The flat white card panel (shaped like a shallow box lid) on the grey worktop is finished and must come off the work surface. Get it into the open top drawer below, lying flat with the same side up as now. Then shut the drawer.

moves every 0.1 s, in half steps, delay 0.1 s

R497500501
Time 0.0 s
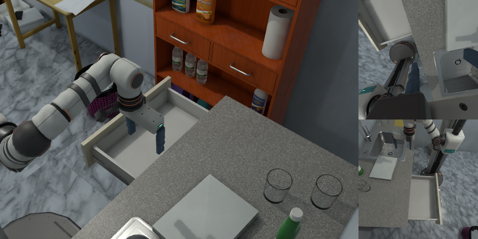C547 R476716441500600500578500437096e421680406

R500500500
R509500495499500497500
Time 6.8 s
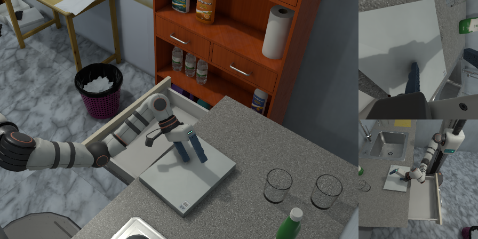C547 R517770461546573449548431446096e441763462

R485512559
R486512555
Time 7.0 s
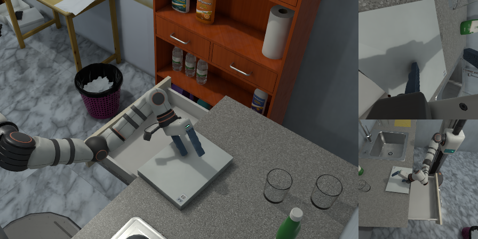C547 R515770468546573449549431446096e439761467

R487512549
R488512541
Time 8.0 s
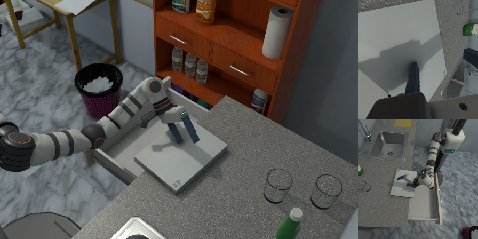C547 R512770479546572449549431447096e436758474

R459464534487498490500
R436474550481498485500
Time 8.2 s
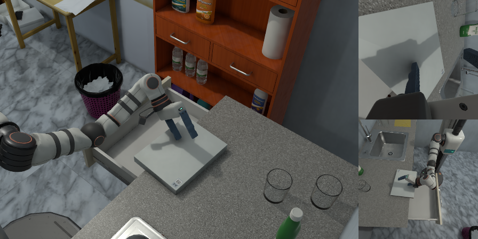C547 R508766483549568446547427451096e433758477

R426494557476498480500
R431514557476498480500
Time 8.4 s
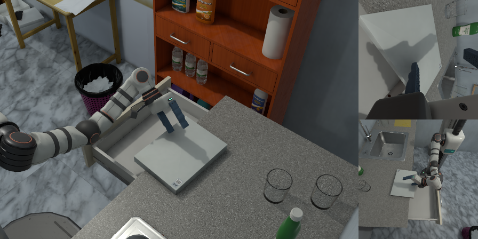C547 R498766491556557439540418460096e427761481

R454542539480498482500
R477562518482498486500
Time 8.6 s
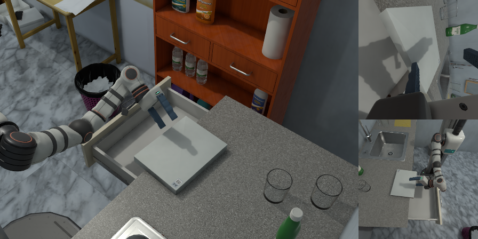C547 R494771495560548436534412467096e421764483

R492560503487500490500
R498544499492500492500
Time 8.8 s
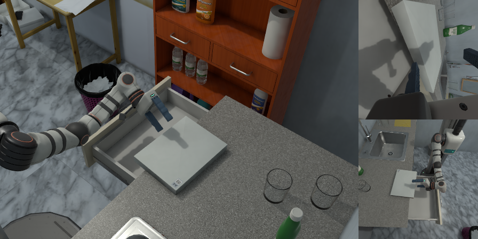C547 R494776495561544434532410470096e419767482

R498524499
hold
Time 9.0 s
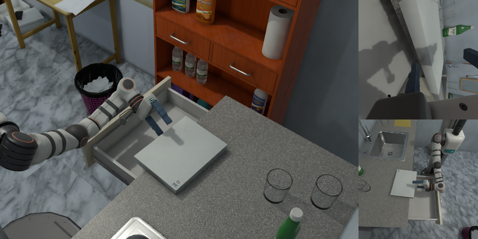C547 R494779495562542434530409471096e419768481

hold
hold
R511506485500500500489
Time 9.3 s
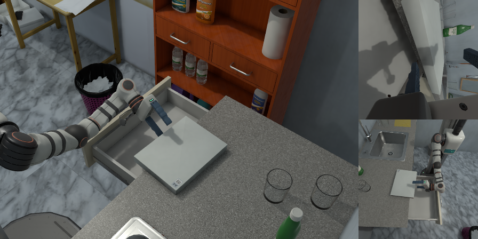C547 R494779495562542434530409471096e419768481

R525516469498500499475
R532518464
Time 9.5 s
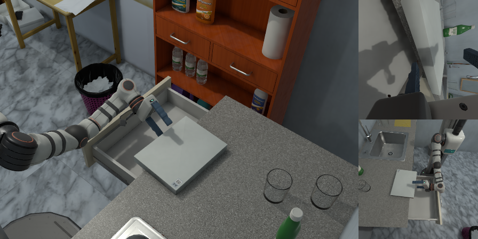C547 R496781493562542434530409471096e420769479

R528512467498500499460
R516488479495500496500
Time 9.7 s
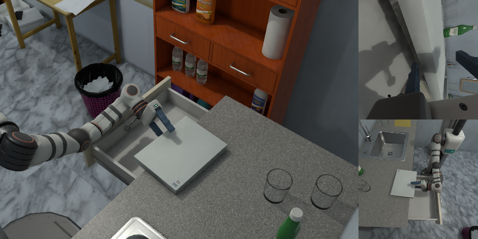C547 R500783489562541433530409472065e422770477

R506460492493500490486
R502448496490500487500
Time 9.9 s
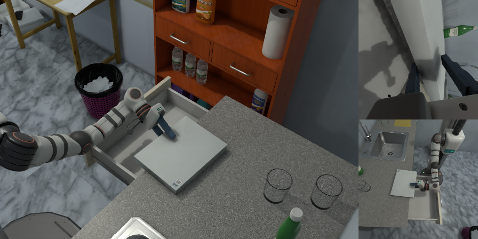C547 R502780487563538432528408474047e423770477

R500450496489500486493
R502456495488500488500
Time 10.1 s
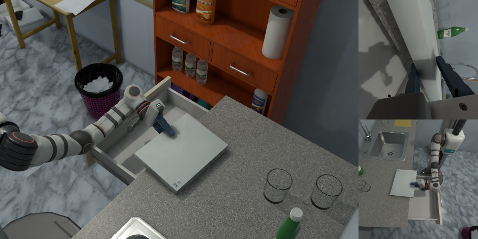C547 R502775487565533431524406478037e423770477

R502464495490500489497
R502478496
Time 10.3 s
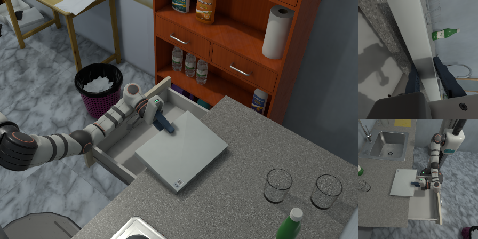C547 R503770486566526430519403482032e423770477

hold
hold
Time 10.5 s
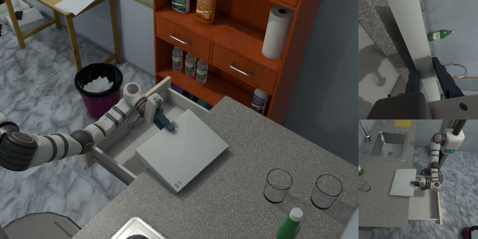C547 R503769486566525429518403483032e423769477

R498498499500500500495
hold
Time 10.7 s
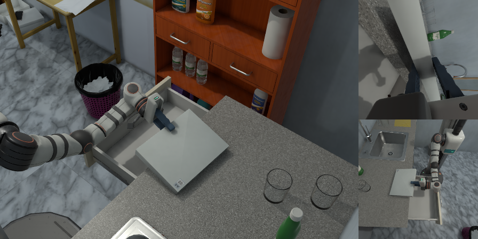C547 R503769486566525429518403483030e424769477

R496496500
R493484501501500503500
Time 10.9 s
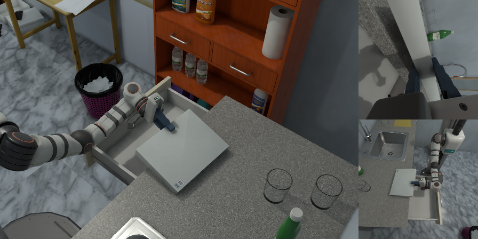C547 R503769486566525429518403483030e423769477

R491470505505500504496
R489464506506500505500
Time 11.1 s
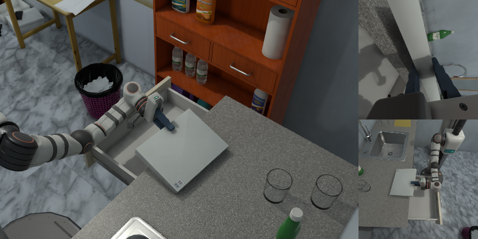C547 R503767486566527430520404482029e424768477

R489464506506500505500
R494476504503500503500
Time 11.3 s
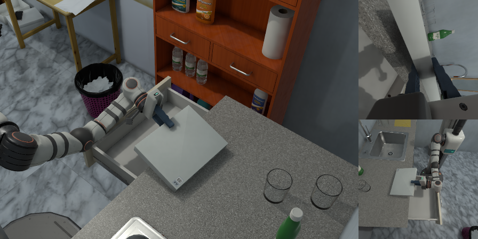C547 R501762487565531431522405479029e424767479

hold
hold
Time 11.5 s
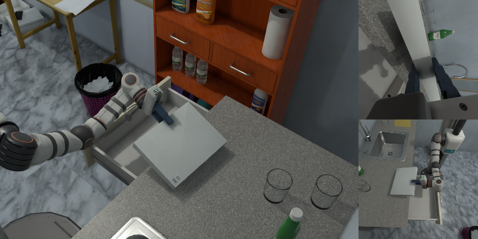C547 R501761487565532431523405478029e424766479

R486490518503496503500
R473480536506490507500
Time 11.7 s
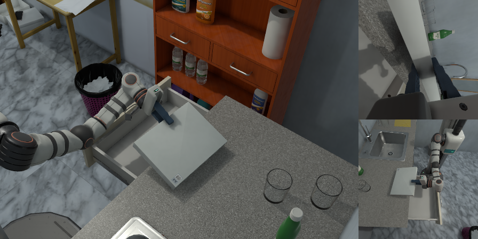C547 R501760489565533432525406478029e424766480

R462472555510486511500
R456468568513484515500
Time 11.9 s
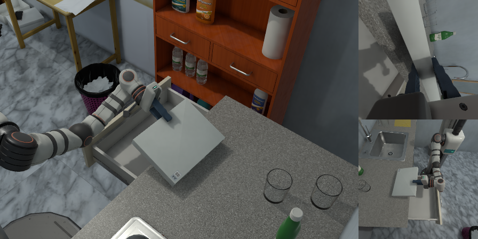C547 R498758493567537435528407477029e421763483

R454464578514482517500
R454462583513480519500
